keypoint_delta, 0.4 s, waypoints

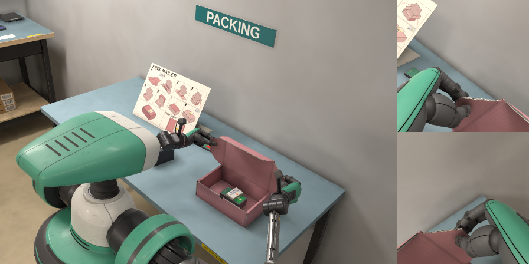R 362 875 1063, -17 36 92, 98 0 18, 0, tips 15 42 124, 25 53 125, 8 55 126, -10 41 58, -21 40 52. L 119 874 1288, 93 35 -9, -9 0 -100, 0, tips 14 -40 123, 22 -51 126, 5 -54 124, -10 -40 61, -21 -40 55. Base. Camera 1911, 3 54 84, 100 -6 0

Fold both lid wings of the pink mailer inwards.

R442502496555499508556499498t504529485i496487494m496482489r499501499l500500500 L500504442502500558492501558t505473487i497518492m500513493r500499496l500500497 B500500500
